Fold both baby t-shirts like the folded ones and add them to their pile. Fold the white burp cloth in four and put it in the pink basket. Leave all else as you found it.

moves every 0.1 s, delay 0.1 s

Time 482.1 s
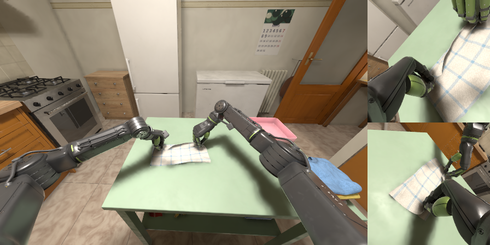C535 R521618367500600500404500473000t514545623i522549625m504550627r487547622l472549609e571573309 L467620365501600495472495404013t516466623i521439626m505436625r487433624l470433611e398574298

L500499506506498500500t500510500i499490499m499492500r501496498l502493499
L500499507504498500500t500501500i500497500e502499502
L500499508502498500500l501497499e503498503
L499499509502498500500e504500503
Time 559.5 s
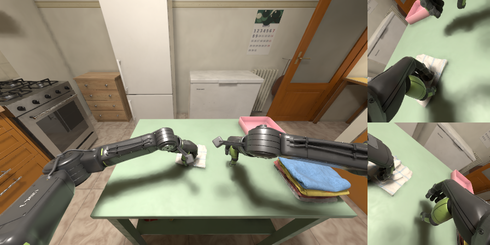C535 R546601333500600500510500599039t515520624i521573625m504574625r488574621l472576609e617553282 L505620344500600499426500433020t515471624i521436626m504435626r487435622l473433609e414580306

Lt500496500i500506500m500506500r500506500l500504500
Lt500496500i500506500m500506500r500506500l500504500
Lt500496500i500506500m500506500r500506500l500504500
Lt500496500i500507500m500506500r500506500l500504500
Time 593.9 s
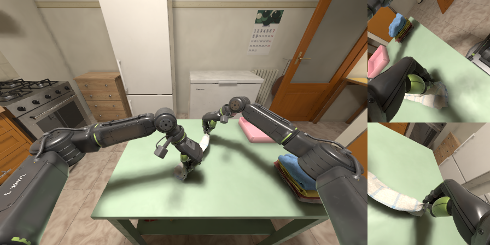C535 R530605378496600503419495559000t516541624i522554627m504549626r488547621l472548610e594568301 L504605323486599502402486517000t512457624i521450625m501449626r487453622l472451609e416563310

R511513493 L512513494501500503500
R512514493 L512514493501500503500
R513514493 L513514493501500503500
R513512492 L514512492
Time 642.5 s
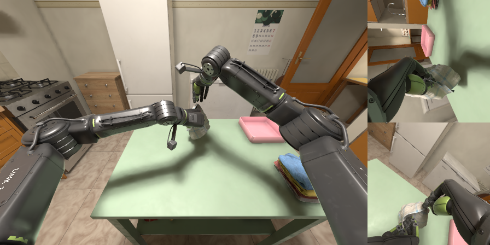C535 R513561382494599509487491599000t511557618i521542622m503560625r487548622l473550609e575546309 L510585369499569572400500499000t515457624i522448626m503452626r488453622l472451609e416554310

R502501500500487500500m502489495 L499497496498501500500
R501500499499490500500 L499498496498501500500
Ri498486491r500503500l500503500
R500499498500499500500
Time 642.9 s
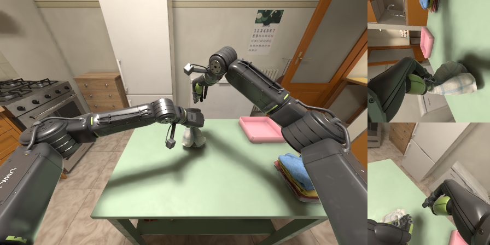C535 R513562382493600506469492595000t511556618i521543623m504561625r487548622l473550609e577548309 L510585367500571570400500500000t515457624i522448626m503452626r488453622l472451609e415554310

Ri498487492
R500499499t508519489i499491495m501490496
Rt506511495i500496497m500492497
Rt504504500i501499498m500495498
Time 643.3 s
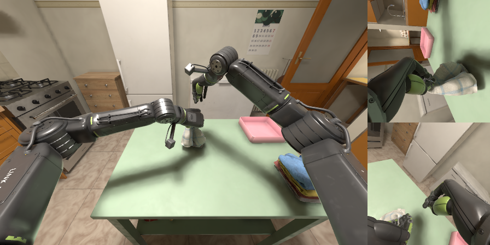C535 R513562382493600506468492594000t511557618i520542622m504561625r487551622l473553609e577548309 L509585367500571570400500500000t515457624i522448626m503452626r488453622l472451609e415554310

Rt503496504i501503500m500497499
Rt501489506i500507502m501499500
Rt501489505i500506501
hold
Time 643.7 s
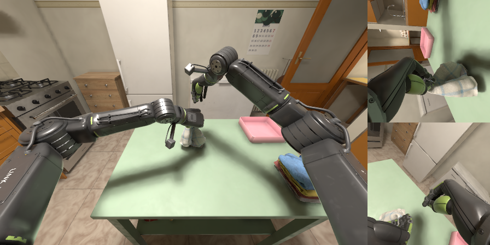C535 R513562382493600506468492594000t512556621i522546622m503561626r487551622l473553609e577548309 L510585367500571570400500500000t515457624i522448626m503452626r488453622l472451609e415554310

Rt501491503i501503500m500498499
Ri501503501
Rt500491503i502503502
hold
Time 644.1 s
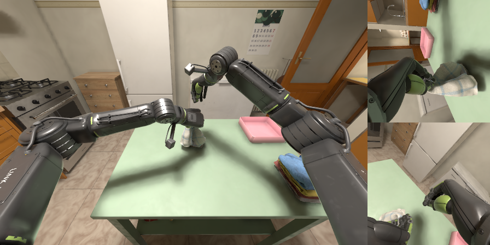C535 R513562382493600506468492594000t512555622i522547621m504561626r487551622l473553609e577548309 L510585367500571570400500500000t515457624i522448626m503452626r488453622l472451609e415554310

hold
hold
hold
R506499499500498501500t500494502i501499500m500500499r500501500 L498494497498501500500
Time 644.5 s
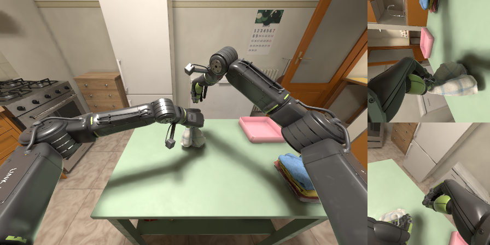C535 R513562382493600506468492594000t511550623i524548623m504560626r487551622l473553609e577548309 L510585367500571570400500500000t515457624i522448626m503452626r488453622l472451609e415554310

R513499499499497501500t500485503i502509502m500506500r499509501l498509502 L496489494496501500500
R521500498498495502500t500473503i502523502m500511500r500521501l498519502 L495483492494502500500
R525502497497493503500t502474501i499530501m500516500r500525500l499523501 L494480489492503501500
R528503497496493504500t502477499i498523500m500514500r501517499l501516499 L493476487491504501500
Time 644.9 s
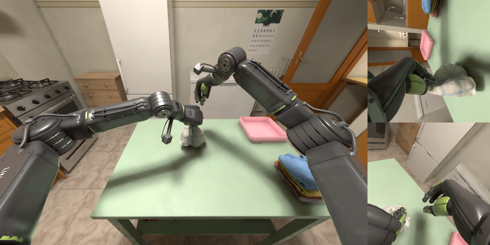C535 R519562382490599504463493593019t511531627i526562625m504568625r487565623l471566611e580549308 L508580365502576565400500503000t515457624i522448626m503452626r488453622l472451609e414551310

R527504497496492504500r500510499l502508499 L493475486490504500500
R525505496496492503500i498504500r500505499l501506498 L493475486490504500500
R523506495496493503500r500503500 L493476487490504501500
R522508494496494505500t501499499 L493475487490504501500
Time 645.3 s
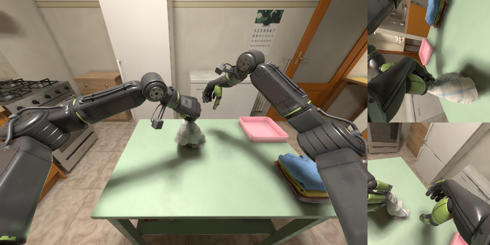C535 R530565380485599496453496588050t513514625i523580624m504579625r487579621l472579610e587553306 L505571359505584553400500509000t515457624i522449626m503452626r488453622l472451609e413546308

R522509493495496507500i499500501 L494476486489505502500
R522511491494497507500 L494476486489506502500
R521513490494497507500t501500500i499499501 L495476486489506502500e507487500
R519516489494498507500i499499500 L495476485489506502500
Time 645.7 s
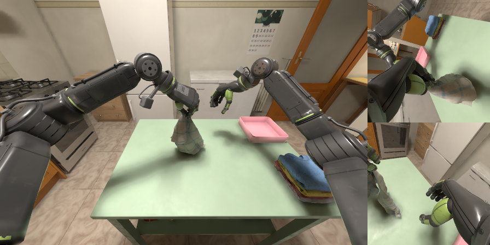C535 R539569377475596487447498585051t514514624i522580625m504579625r487580622l472581609e593557303 L502561353506592539401500517000t515457624i522449626m503452626r488453622l472451609e414542308

R517517488493498508500 L495477484489506503500
R513517486493497508500 L495478484489506502500
R508518486493497508500 L495480483489506502500t506462477
R504517485493496508500 L495482482489506503500
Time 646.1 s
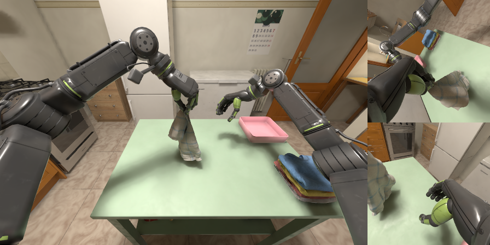C535 R546577372465591477444499583051t515514625i521579625m504579625r487580622l472581609e598564299 L501552346506597523403500526000t515457624i522449626m503452626r488453622l472451609e418536309

R502517484493496509500e507513493 L496483481490507504500
R502517483493496510500 L497485479490507504500
R502518483493496510500 L497486478490507504500
R501514485494496508500 L497490481492506503500
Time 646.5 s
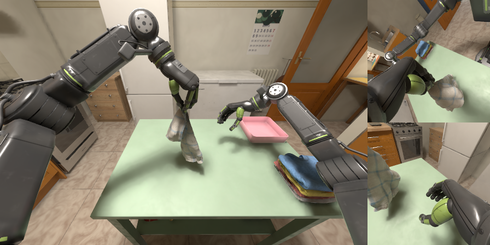C535 R547584365454582466440500580051t515514625i521579625m504579625r487580622l472581609e602571295 L499545337503600507407500536000t515457624i522449626m503452626r488453622l472451609e422533309

R500510489495497505500 L498493486494504502500
R499504494
R499500497499499501500 L498498497
hold
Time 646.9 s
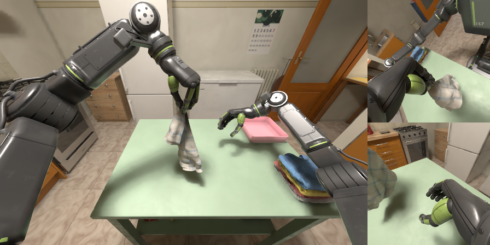C535 R547588361450577459437500578051t515514625i521579625m504579625r487580622l472581609e603575293 L499543332500600500408500540000t515457624i522449626m503452626r488453622l472451609e424531309

L499499499
hold
R499499499
R498500499 L498500499
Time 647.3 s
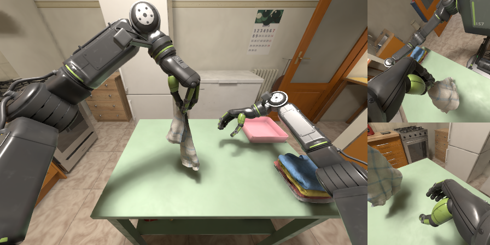C535 R547588361450576459437500577051t515514625i521579625m504579625r487580622l472581609e603575293 L499543332500600500408500540000t515457624i522449626m503452626r488453622l472451609e425531309

hold
hold
hold
hold
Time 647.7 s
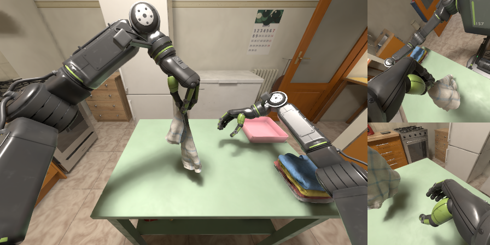C535 R547588361450576459437500577051t515514625i521579625m504579625r487580622l472581609e603575293 L498543332500600500408500540000t515457624i522449626m503452626r488453622l472451609e424532309

hold
hold
hold
hold
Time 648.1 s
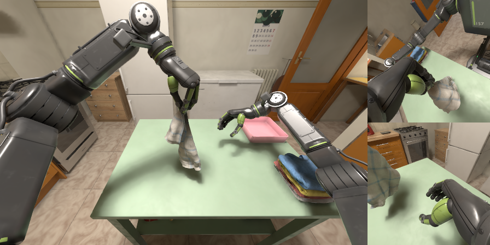C535 R547588361450576459437500577051t515514625i521579625m504579625r487580622l472581609e603575293 L498543332500600500408500540000t515457624i522449626m503452626r488453622l472451609e424532309

hold
hold
hold
hold
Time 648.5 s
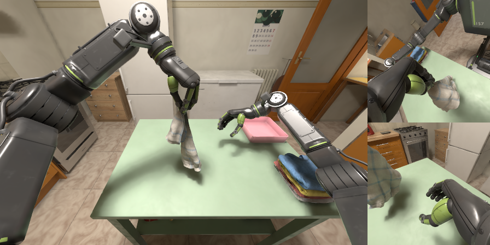C535 R547588361450576459437500577051t515514625i521579625m504579625r487580622l472581609e603575293 L498543332500600500408500540000t515457624i522449626m503452626r488453622l472451609e424532309

hold
hold
hold
hold
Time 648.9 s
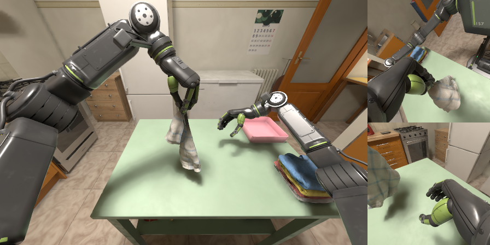C535 R547588361450576459437500577051t515514625i521579625m504579625r487580622l472581609e603575293 L498543332500600500408500540000t515457624i522449626m503452626r488453622l472451609e424532309

hold
hold
hold
hold
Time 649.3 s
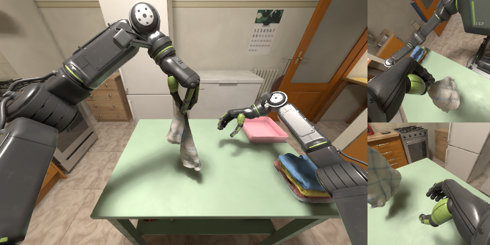C535 R547588361450576459437500577051t515514625i521579625m504579625r487580622l472581609e603575293 L498543332500600500408500540000t515457624i522449626m503452626r488453622l472451609e424532309

hold
hold
hold
hold
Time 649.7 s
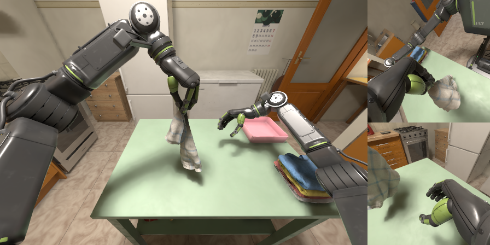C535 R547588361450576459437500577051t515514625i521579625m504579625r487580622l472581609e603575293 L498543332500600500408500540000t515457624i522449626m503452626r488453622l472451609e424532309

hold
hold
hold
hold
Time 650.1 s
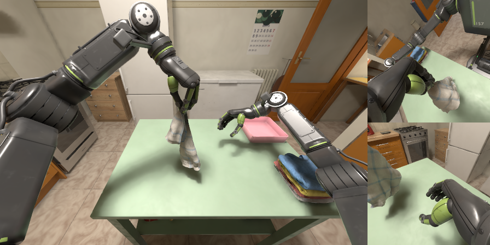C535 R547588361450576459437500577051t515514625i521579625m504579625r487580622l472581609e603575293 L498543332500600500408500540000t515457624i522449626m503452626r488453622l472451609e424532309

hold
hold
hold
hold
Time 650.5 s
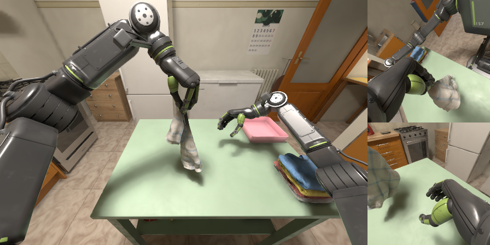C535 R547588361450576459437500577051t515514625i521579625m504579625r487580622l472581609e603575293 L498543332500600500408500540000t515457624i522449626m503452626r488453622l472451609e424532309

hold
hold
hold
hold
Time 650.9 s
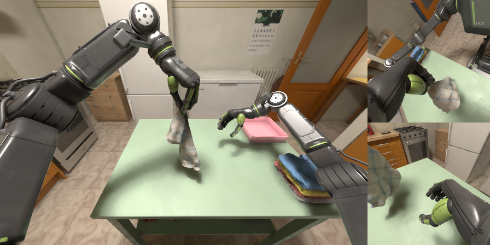C535 R547588361450576459437500577051t515514625i521579625m504579625r487580622l472581609e603575293 L498543332500600500408500540000t515457624i522449626m503452626r488453622l472451609e424532309

hold
hold
hold
hold
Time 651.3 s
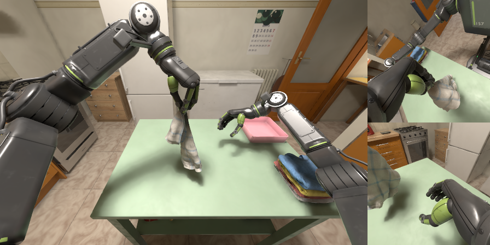C535 R547588361450576459437500577051t515514625i521579625m504579625r487580622l472581609e603575293 L498543332500600500408500540000t515457624i522449626m503452626r488453622l472451609e424532309

hold
hold
hold
hold
